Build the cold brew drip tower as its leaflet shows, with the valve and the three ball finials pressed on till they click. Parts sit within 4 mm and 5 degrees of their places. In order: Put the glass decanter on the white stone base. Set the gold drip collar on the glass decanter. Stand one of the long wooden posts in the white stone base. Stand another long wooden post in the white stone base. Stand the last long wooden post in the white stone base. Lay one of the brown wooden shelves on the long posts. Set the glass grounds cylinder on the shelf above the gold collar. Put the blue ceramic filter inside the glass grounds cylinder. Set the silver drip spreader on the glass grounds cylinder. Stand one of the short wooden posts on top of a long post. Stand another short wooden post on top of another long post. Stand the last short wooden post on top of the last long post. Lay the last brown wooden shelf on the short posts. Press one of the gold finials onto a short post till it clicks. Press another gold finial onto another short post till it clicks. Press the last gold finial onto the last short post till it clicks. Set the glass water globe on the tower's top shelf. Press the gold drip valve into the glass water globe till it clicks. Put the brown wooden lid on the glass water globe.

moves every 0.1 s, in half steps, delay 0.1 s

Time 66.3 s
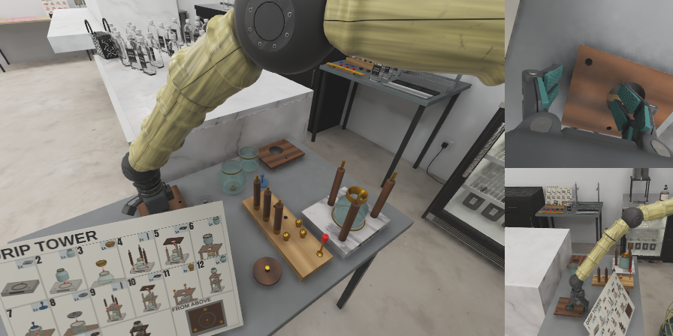C540 R431646362500600500448500585081e508507322

R500500500500500500460
R500500500500500500490
R500500500500500502490
R500500500500500500490
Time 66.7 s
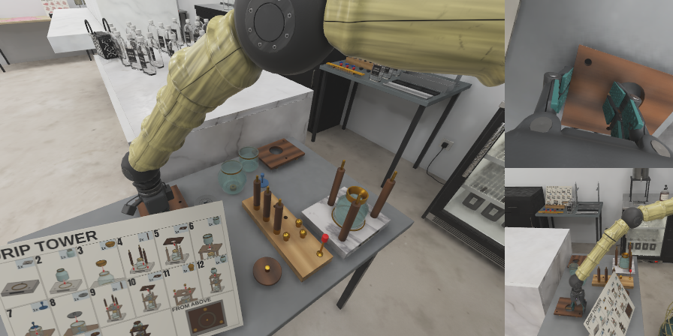C540 R431646362500600500448500585060e508507322

R500500500500500500500
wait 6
R500500498
hold
hold
R500494498
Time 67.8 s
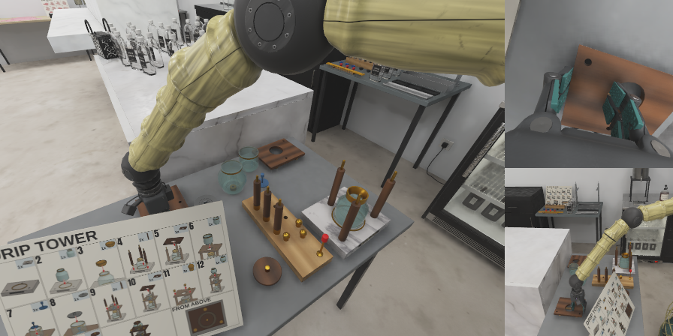C540 R431646362500600500448500585060e508507322

R500486498
R500472500
R500464500
R500468500e503470505
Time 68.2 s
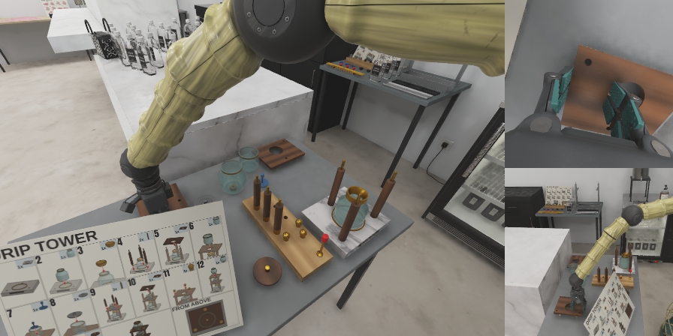C540 R431643362500600500448500585060e508504322

R500478500
hold
hold
hold
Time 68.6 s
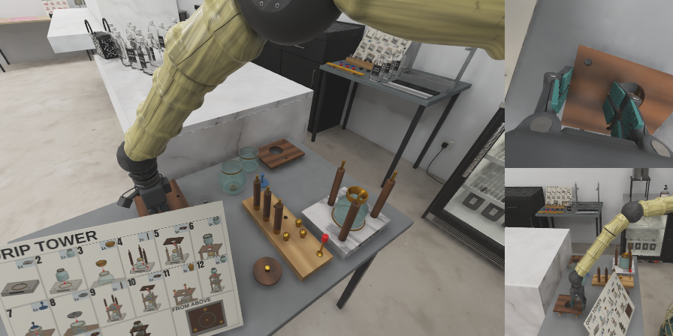C540 R430639362500600500448500585060e509499322

hold
R504484501
R511468502
R531446507502496500500
